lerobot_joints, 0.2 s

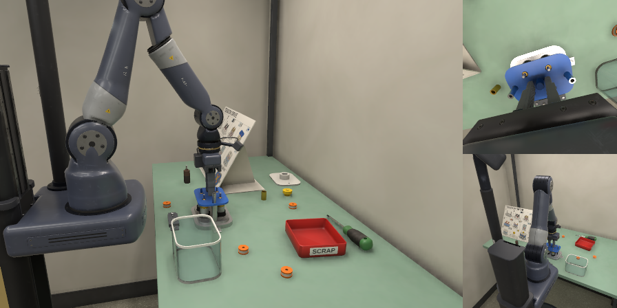R joints -9 28 118 0 34 9, 367 49 910, 0 0 -100, 1 -100 0, 22. Torso joints 540. Base. Camera 212 -859 1276, 23 94 -27, 97 -23 0
{"j1.pos": -8.9, "j2.pos": 28.4, "j3.pos": 117.8, "j4.pos": 0.0, "j5.pos": 33.5, "j6.pos": 8.5, "grip.pos": 20, "t1.pos": 540.2, "forward.pos": 0.0, "left.pos": 0.0, "turn_left.pos": 0.0}

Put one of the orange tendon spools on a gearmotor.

{"j1.pos": -8.6, "j2.pos": 24.2, "j3.pos": 117.1, "j4.pos": 0.0, "j5.pos": 38.3, "j6.pos": 8.2, "grip.pos": 28, "t1.pos": 540.4, "forward.pos": 0.1, "left.pos": 0.0, "turn_left.pos": 0.0}
